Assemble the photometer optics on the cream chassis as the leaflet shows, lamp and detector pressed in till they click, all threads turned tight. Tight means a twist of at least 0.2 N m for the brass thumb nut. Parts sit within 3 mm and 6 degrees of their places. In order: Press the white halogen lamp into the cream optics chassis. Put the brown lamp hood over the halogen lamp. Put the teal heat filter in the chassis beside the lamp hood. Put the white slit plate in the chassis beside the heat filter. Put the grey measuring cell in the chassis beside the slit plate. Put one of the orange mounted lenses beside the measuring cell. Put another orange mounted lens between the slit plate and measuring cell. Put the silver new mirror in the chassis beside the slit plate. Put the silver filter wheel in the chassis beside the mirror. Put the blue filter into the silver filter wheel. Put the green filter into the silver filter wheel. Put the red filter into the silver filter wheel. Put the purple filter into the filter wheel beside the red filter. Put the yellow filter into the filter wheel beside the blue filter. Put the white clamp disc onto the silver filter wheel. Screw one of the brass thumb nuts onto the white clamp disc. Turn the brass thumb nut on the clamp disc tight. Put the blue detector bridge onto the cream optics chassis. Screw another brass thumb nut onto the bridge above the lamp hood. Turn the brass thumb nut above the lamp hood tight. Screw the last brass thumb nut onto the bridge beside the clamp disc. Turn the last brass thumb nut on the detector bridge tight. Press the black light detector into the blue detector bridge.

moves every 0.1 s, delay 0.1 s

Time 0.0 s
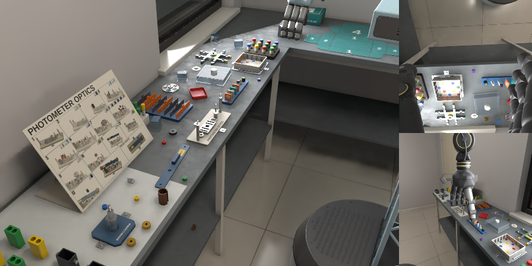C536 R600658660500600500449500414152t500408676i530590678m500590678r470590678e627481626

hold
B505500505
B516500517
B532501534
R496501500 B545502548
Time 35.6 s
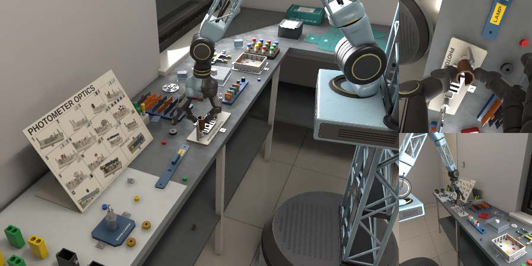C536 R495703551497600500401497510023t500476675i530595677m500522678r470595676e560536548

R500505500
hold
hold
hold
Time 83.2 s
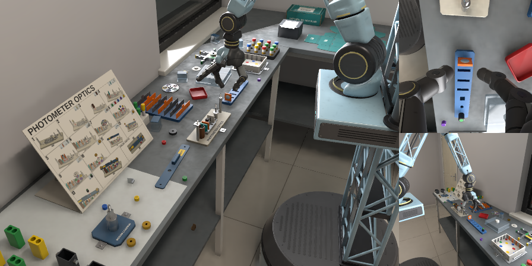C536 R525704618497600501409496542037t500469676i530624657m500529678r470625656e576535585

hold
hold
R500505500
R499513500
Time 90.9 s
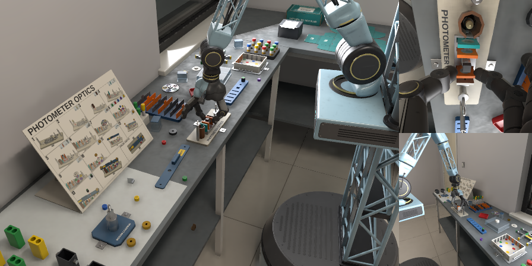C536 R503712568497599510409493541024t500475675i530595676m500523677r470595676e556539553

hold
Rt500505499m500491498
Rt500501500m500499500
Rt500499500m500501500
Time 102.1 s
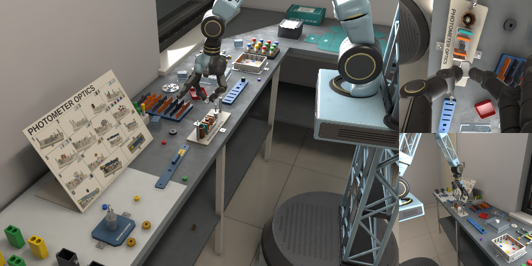C536 R504691572493600501405493529008t500484676i530603674m500515678r470600675e576529562

R512531514501507500500
R507530509
R504525504
R502520501500500500500
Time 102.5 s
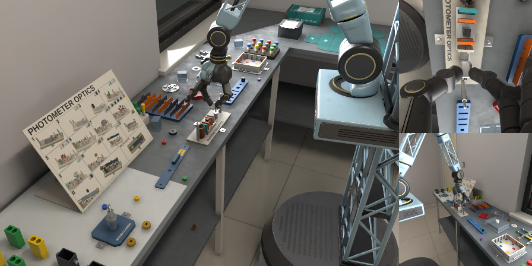C536 R509702579494600503410493543008t500484676i530603674m500515678r470600675e569533565

R501515501
R500508501
hold
hold
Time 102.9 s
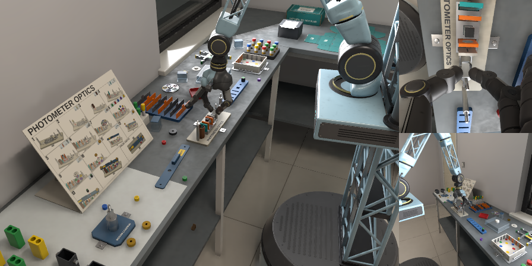C536 R509709579494600502410494543008t500484676i530603674m500515678r470600675e563536567

hold
R500501500
R500503499
R499504499500501500500
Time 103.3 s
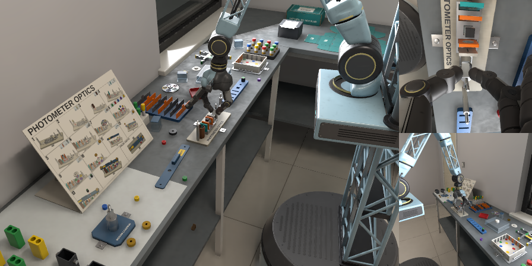C536 R509709579494600502410493543008t500484676i530603674m500515678r470600675e563536567

R499505500
R500505500
R500505500
R500505499
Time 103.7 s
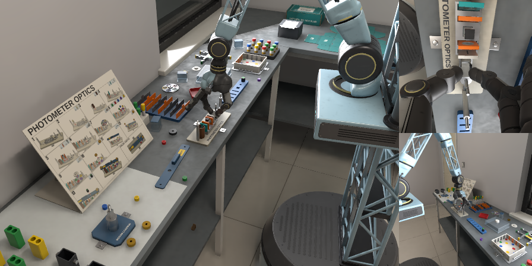C536 R509711579494600503410493543008t500484676i530603674m500515678r470600675e561537567

R500505499500501500500
R500505500
R500505500499501501500
R500505500
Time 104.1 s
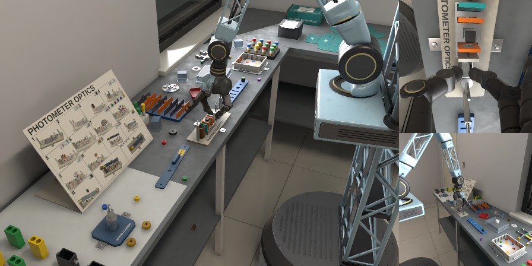C536 R509714579494600502411493544008t500484676i530603674m500515678r470600675e559539567

R500505500
R500504499
R500504500
R500503500
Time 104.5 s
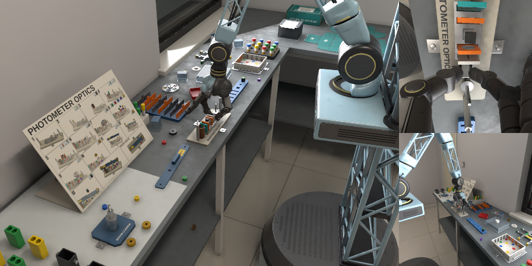C536 R509715579493600502411493545007t500484676i530603674m500515678r470600675e558540568

R500500500
hold
hold
hold
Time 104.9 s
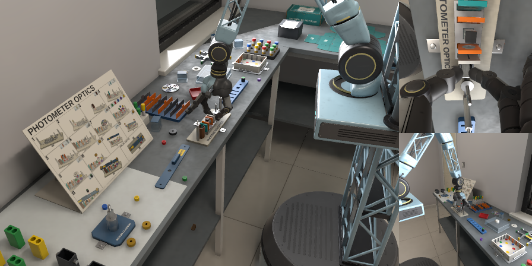C536 R509716579493600502411493545007t500484675i530603674m500515678r470600675e558540568

hold
hold
hold
R500497500
R500495500
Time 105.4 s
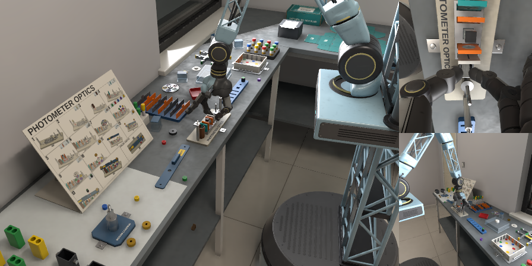C536 R509716579493600502411493545007t500484675i530603674m500515678r470600675e558540568

R500496500
hold
hold
hold
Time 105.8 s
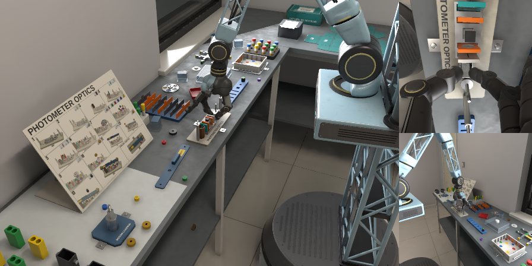C536 R509714579493600502411493545007t500484675i530603674m500515678r470600675e559539568

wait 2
R501501501499499501500
R501501501498499502500
R501501502498499502500
R500502500
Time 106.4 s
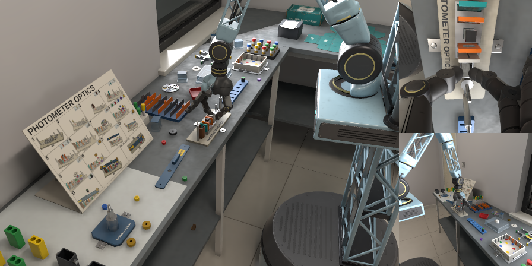C536 R509715579492600500411493544007t500484676i530603674m500515678r470600675e559539570

R500504500
R501504500
R501503500
R500502500
